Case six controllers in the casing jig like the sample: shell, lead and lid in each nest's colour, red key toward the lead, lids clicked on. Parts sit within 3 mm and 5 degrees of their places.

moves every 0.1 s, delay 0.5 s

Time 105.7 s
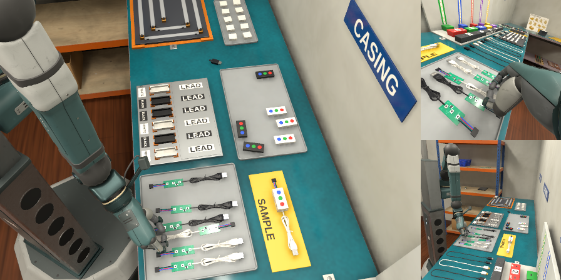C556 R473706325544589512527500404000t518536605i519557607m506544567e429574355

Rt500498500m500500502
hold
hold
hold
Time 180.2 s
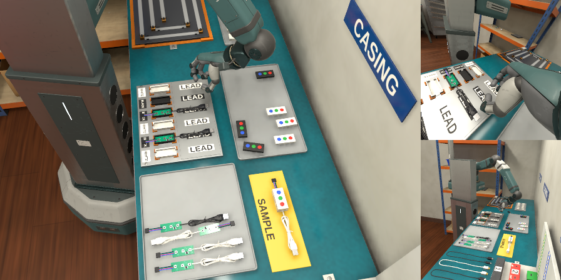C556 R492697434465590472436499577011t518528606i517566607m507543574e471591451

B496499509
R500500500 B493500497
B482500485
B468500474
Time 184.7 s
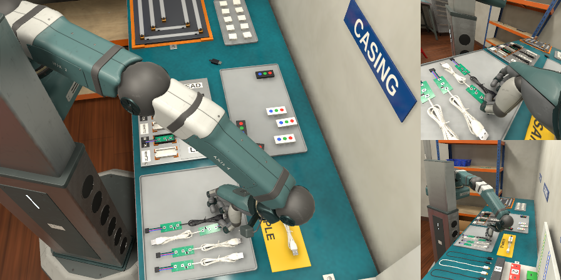C556 R502710337461590479449499586011t518528606i517566607m507543574e470626364

R497501510
R497500510499499500500
R498499508
R499497503
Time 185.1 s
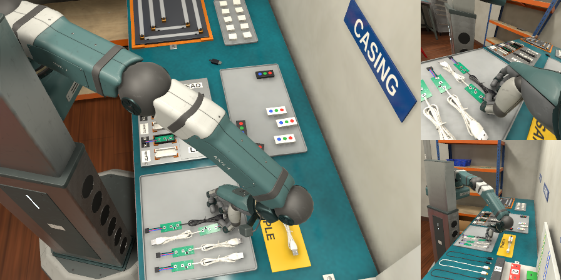C556 R502711338461589477449500586011t518528606i517566607m507543574e471624365

R500494498
R500491497
R500488498
R500487500
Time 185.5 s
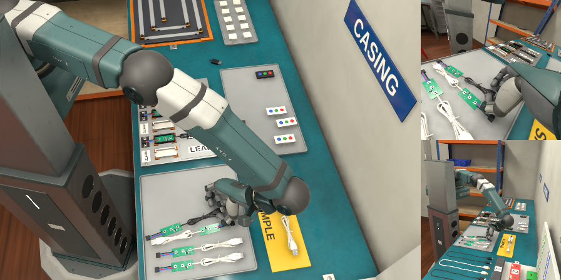C556 R501711342461589476448501586011t518528606i517566607m507543574e472619367

R500488500
R500493500
R500497500
hold
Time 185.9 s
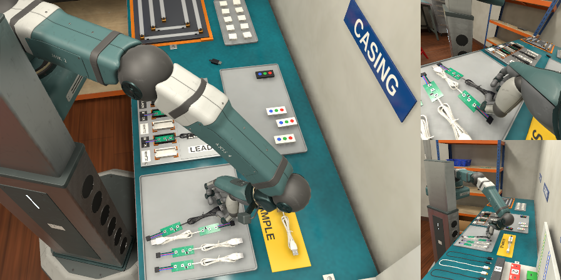C556 R501707342461589476448500586011t518528606i517566607m507543574e471616367

hold
hold
hold
hold
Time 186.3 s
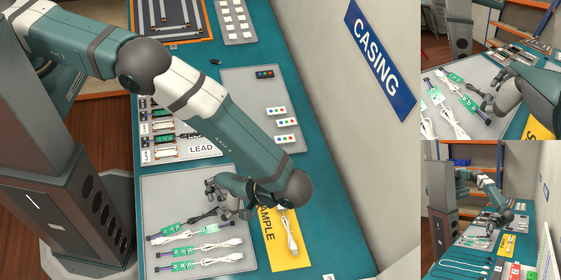C556 R501704342461589476448500586011t518528606i517566607m507543574e471614367

R499509499
R499518498500501501500
R499518498
R500514499
R500509500
R500506501
hold
R500502500
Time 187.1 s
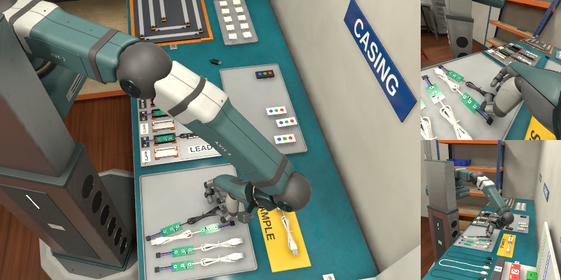C556 R501709341460588477449500586011t518528606i517566607m507543574e471620366

Rt499500501
Ri500500501m499500501
Rt499505501i500496501
hold
